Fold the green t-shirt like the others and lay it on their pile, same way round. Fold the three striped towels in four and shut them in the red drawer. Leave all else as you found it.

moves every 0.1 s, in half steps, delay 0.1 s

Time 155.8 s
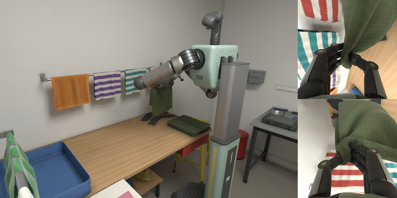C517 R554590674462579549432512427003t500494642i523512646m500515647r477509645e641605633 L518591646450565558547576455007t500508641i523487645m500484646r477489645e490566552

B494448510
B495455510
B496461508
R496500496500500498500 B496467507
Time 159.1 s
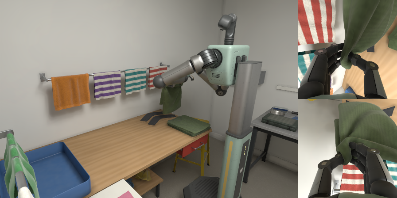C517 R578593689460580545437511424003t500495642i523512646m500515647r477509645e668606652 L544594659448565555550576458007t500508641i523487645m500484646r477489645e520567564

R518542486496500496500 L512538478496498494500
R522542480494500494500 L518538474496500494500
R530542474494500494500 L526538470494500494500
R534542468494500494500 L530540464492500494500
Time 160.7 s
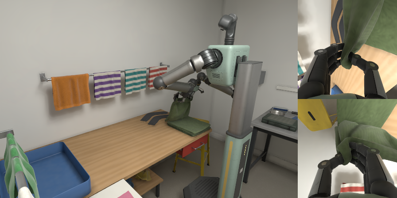C517 R599624666469590531439506421003t500495642i523512646m500515647r477509645e698610638 L565624636458579545560562449007t500509641i523488645m500484646r477489645e520568560

hold
hold
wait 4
R504500498 L500500494
R510508492498500498500 L506508488498500498500
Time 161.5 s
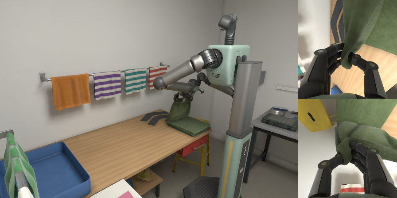C517 R599624666469590530439505421003t500495642i523512646m500515647r477509645e699610637 L565625635458579545560561448007t500509641i523488645m500484646r477489645e520569560

R520516484 L514514482
R526522478496500496500 L520520476496498498500
R528528476496500494500 L524524474494498496500
R530532474494500494500 L528528470494500496500
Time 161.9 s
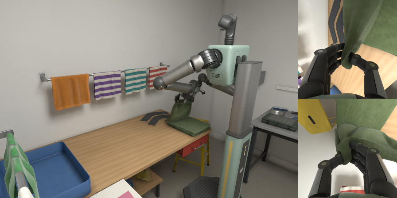C517 R602627663470591528440505420003t500495642i523512646m500515647r477509645e702610635 L568628632459580544561560448007t500509642i523488645m500484646r477489645e521569560

R532534472494500494500 L528530468494500496500e506506504
R534536470494500494500 L528534468494500494500e508512502
R536538470494500494500 L530538466492500494500
R536542468492500494500 L532540464492500494500
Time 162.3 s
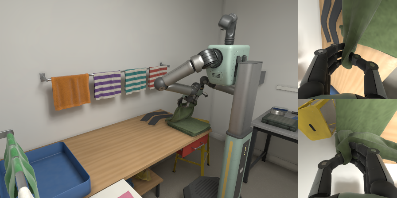C517 R608634656473593524440503420003t500495642i523512646m500515647r477509645e709608633 L574635626462583541563555445007t500509642i523488645m500484646r477489645e522571561

R536544468492500494500 L532540464492500494500
R536546466492500492500 L532542462492498494500
R538546466492500492500 L532544464492498494500
R536546468490500494500 L532546464492500492500
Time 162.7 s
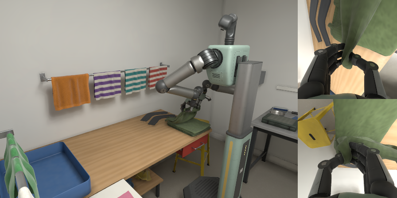C517 R615644649477596518440501420003t500495642i523512646m500515647r477509645e716606630 L581644619466587536565549442007t500509642i523488645m500484646r477489645e525575561

R536546468488498494500 L532546464490500492500
R534546468486498494500 L530544462490500492500
R534546468486500494500 L528544464490500492500
R530544470486500494500 L524542468490500492500
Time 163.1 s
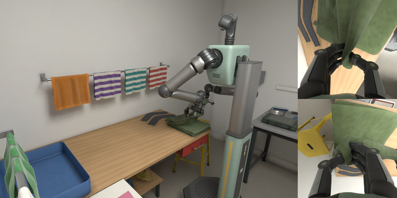C517 R622653642480598509441495419003t500495642i523512646m500515647r477509645e721604618 L588654612471591530568541440007t500509642i523488645m500484646r477490645e530583555

R526542474488500494500 L522542472492500492500
R524544478488500494500 L520542474492500494500
R522542482490498494500 L518542478492500494500
R520540482492500494500 L514540480492500494500
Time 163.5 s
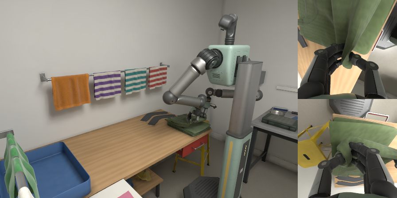C517 R627663636483599500441490420003t500495642i523512646m500515647r477509645e719602601 L593663606477594524570533437007t500509642i523488645m500484646r477490645e538592544

R516538486494500494500 L510536482494502496500
R514534488494500496500t500520488 L508532486496502496500
R510530490496500496500 L506530490496500496500
R508518494498500496500 L502518492
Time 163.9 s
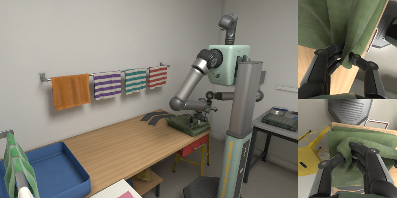C517 R630671633487599494441487421003t500495642i523512646m500516647r477509645e716601595 L596671603481596520571527435007t500509642i523488645m500484646r477490645e549598530

hold
hold
R502502500
hold
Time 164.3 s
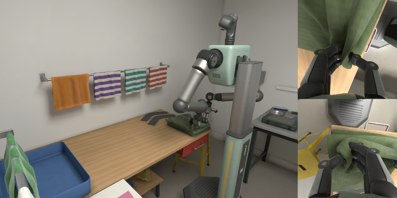C517 R630673632488599493441487421003t500495642i523512646m500516647r477509645e716601595 L596673602482597519572526435007t500509642i523488645m500484646r477490645e552599527

hold
hold
R506500502t500519489m500483493r500491496 L502500494t500481490i500509496m500514495r500509496
R508500504t500510495i500492497m500488496r500495498 L502500490t500484492i500508497m500512496r500508497
R508500504t500494502i500501500m500497499r500505501 L504500490t500490496i500504499m500508498r500504499
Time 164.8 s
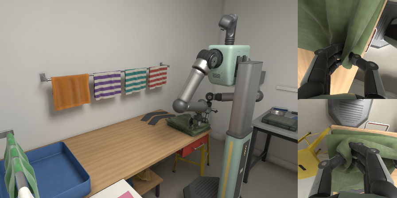C517 R631673633488599493441487421003t500495642i523512646m500516647r477509645e716601595 L596673602482596519572526436007t500509642i523488645m500484646r477490645e552599527

R508500504t500490503m500498500r500505502 L504498490t500501500i500499500m500503499r500498500
R508498506t500486503i500504500m500501500r500508502 L504498492t500511502i500493501m500496500r500491501
R508498506t500490502i500501500m500499499r500504501 L504498492t500508502i500497501m500500501r500495501
R506498504t500493501i500504500m500503500r500505500 L506498492t500511502i500495501m500497501r500492502
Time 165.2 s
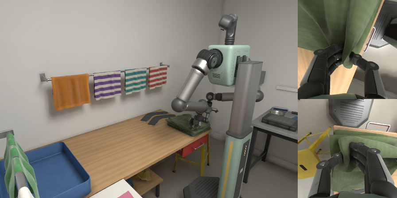C517 R632673634488599493441487421011t500487644i523514646m500515647r477514647e715600593 L597673600482597519572526435012t500513643i523485646m500483646r477486645e550598529

R506498502t500498500i500501500m500501500r500501500 L506498494t500508502r500497501
R506498504t500497500i500504500m500504500r500504500 L506498494t500508501i500495500m500495500r500495501
R506498504t500499500i500502500m500502500r500501500 L506498494t500501500i500499500m500499500r500499500
R506498504t500496500i500505500m500505500r500504500 L506498494t500502500i500496500m500496500r500496500
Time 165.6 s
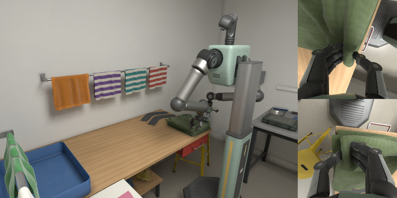C517 R633672635488599493441487421019t500481645i523517647m500517647r477518647e715600591 L598673599482597518572526435025t500523645i523480647m500480647r477480647e549598531

R506498504t500493500i500507500m500507500r500507500 L506498494t500505500i500494500m500494500r500494500
Rt500490500i500510500m500510500r500510500 L504498496t500509500i500490500m500490500r500491500
Rt500488500i500511500m500511500r500511500 Lt500511500i500489500m500489500r500489500
Rt500488500i500512500m500512500r500512500 L502498500t500512500i500488500m500488500r500488500
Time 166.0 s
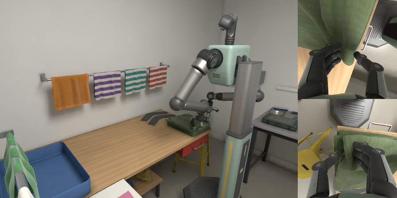C517 R634672636488599493441487421032t500475645i523524647m500524647r477524647e714600590 L599673598482597518572526435035t500527645i523474647m500474647r477474647e547597532

Rt500487500i500512500m500512500r500512500 Lt500512500i500488500m500488500r500488500
Rt500487500i500512500m500512500r500512500 Lt500511500i500489500m500489500r500489500
hold
Lt500505499
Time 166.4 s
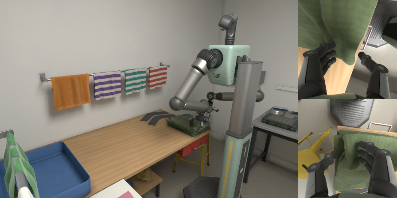C517 R634672636488599493440487421059t500461645i523538647m500538647r477538647e714600590 L599672598482597518572526435061t500540646i523461647m500461647r477461647e547597533

L502500500
hold
L502498500
hold
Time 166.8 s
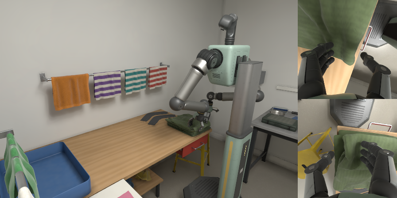C517 R634672636488599493440487421069t500456645i523542647m500542647r477542647e714600590 L599672598482597518572526435070t500544645i523457647m500457647r477457647e547597533

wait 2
R502500500
R502496500500502500500 L502496500
R502488500498512500500 L502486500
R500480500498520500500 L502474500
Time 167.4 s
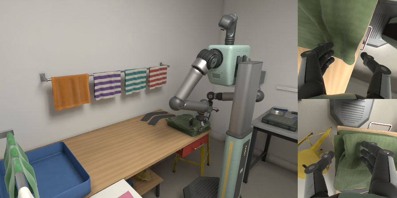C517 R634672636488599493439487422069t500456645i523542647m500542647r477542647e714600590 L599672598482597518572526435070t500545645i523457647m500457647r477457647e547597533

R500476498498526500500 L500468500
R502472500498530498500 L500464500
R504472500498532498500 L500464500
R502472500498532498500 L502466500
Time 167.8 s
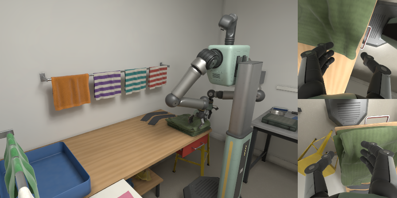C517 R634666636488599494424487436069t500456645i523542647m500542647r477542647e715599588 L599665598482596519572526435070t500545645i523457647m500457647r477457647e541594540

R502478498498528498500 L502476500498500500500
R500484498498522500500 L502484500
R500486498498520500500 L502488498
R502486500498522500500 L500488498500502500500
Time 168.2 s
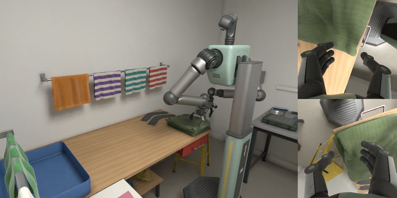C517 R634662636487599495413486453069t500456645i523542647m500542647r477542647e717598590 L599660598482597518572526435070t500545645i523457647m500457647r477457647e538592544

R502486500500520500500 L498488502
R500486500500520500500 L498488504500502500500
R500488502500520500500 L498488502
R500490502498522500500 L496488502498502500500
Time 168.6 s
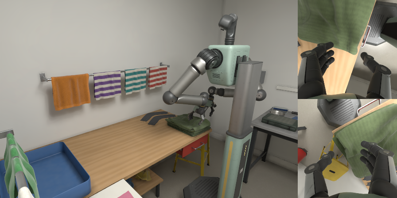C517 R634659636486599496406486468069t500456645i523542647m500542647r477542647e720598593 L598657599482597518571526434070t500545645i523457647m500457647r477457647e537591545

R500488502500522502500 L494488504
R498486504500522502500 L492488504
R498488504500520502500 L492488506500502500500
R496488504500522502500 L492490506
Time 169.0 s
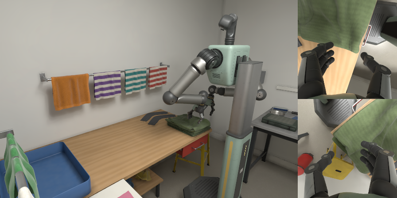C517 R633656637485599498402485484069t500456645i523542647m500542647r477542647e722598596 L597655600482597517570525433070t500545645i523457647m500457647r477457647e537590543

R494488508502522500500e513506544 L490490506500502500500e502500492
R494488510502522500500e509508542 L488490510500502500500e504502490
R494488512500522502500e504506532 L486490510e506504488
R492488510500520502500e500506526 L486490508500502500500e506502488
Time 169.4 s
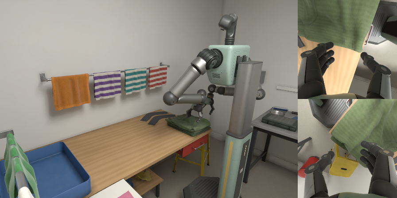C517 R632654639485599501401485501069t500456645i523542647m500542647r477542647e725599604 L594653602483597517569524432070t500545645i523457647m500457647r477457647e537591541

R490490510500520502500e498506528 L484490508e506504488
R490490512500522502500e496508528 L484492510500502500500e508506490
R490490514500522502500e494508526 L484492512e510506492
R490490514500520502500e494506528 L482492512500502500500e510506492
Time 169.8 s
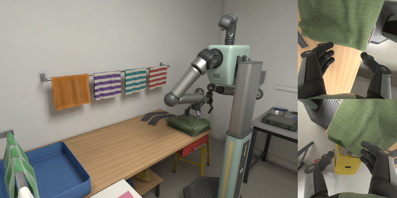C517 R630652642483599504403483517069t500456645i523542647m500542647r477542647e724601610 L591651604484597517568523431070t500545645i523457647m500457647r477457647e539592538

R490492516500520500500e492508526 L482492512498502500500
R488492516502522500500e488508524 L480492512
R488492516502522502500e490508524 L480492514500502500500
R486490520500522502500e486508526 L476494516
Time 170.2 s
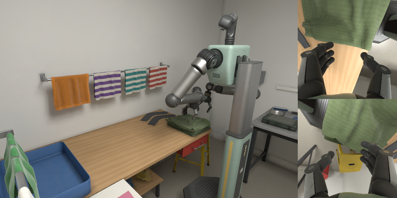C517 R627650646484598507407482532069t500456645i523542647m500542647r477542647e723602616 L586649607485597516568522430070t500545645i523457647m500457647r477457647e541593536

R480488526500528502500e478512532 L468492520500502500500
R476488532500534502500e472514538 L462492524500504500500
R474492534500534502500e470514538 L460494527
R474492534502532502500e468512534 L460494527498502500500
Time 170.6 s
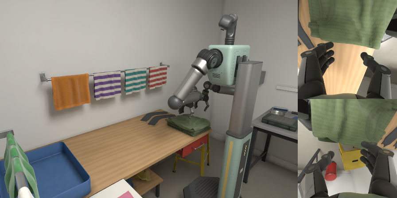C517 R623648652484598511417481552069t500456645i523542647m500542647r477542647e718605623 L579648612486598517566522428070t500545645i523457647m500457647r477457647e545596534

R476494532502530502500e470510530 L462496524498502500500e528518500
R478496528500526502500e472508526 L464498522e532520496
R480496526500524502500e472508522 L468498520500502502500e526516502
R486498520500518502500 L474498516e516510508
